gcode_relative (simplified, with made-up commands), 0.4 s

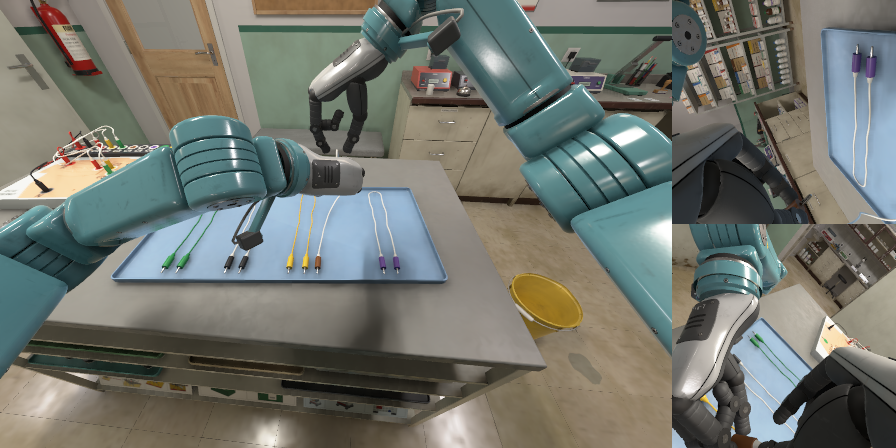R 561 -1 232, 4 0 -100, 0 100 0, 10, tips 15 29 125, 15 64 126, 7 44 74. L 547 0 177, 87 0 -50, 0 100 0, 0, tips 16 -36 124, 16 -58 125, 7 -45 62. Base. Head 0 43. Camera 202 0 389, 73 0 -68, 0 -100 0

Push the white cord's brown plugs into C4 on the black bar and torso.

T1 G91 G1 X0.2 Y0.0 Z-1.0 A0.0 B0.0 C0.0 S9.9
T2 G91 G1 X0.0 Y0.0 Z0.0 A0.0 B0.0 C0.0 S0.5
